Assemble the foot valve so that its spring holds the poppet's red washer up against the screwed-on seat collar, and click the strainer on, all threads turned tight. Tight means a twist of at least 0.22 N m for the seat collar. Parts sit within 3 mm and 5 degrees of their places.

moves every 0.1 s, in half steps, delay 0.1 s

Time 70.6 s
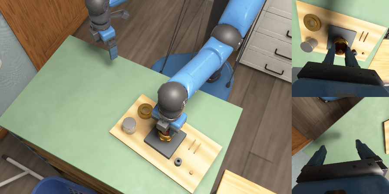C562 R463714417500600500559500419094e505674482 L518716334500600500583500444033e566674396

L499500502500500500510
L499500502500500500508
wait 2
L500496500500500500528
L499482504500494500500
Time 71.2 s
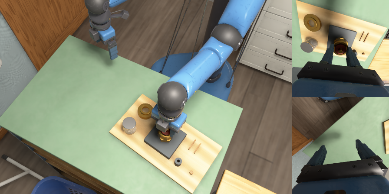C562 R463714417500600500559500419094e505674482 L518716334500600500583500444041e565674396

L493470510500484500500
L482474526500462500500
L474484541500440500500
L467506551500424500500
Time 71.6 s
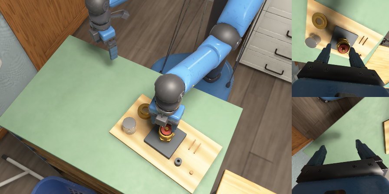C562 R463714416500600500559500419094e505674482 L514710339500600500595500470071e564674398

L463528558500414500500
L461542560500412500500
L461546560500412500500
L467542553500418500500
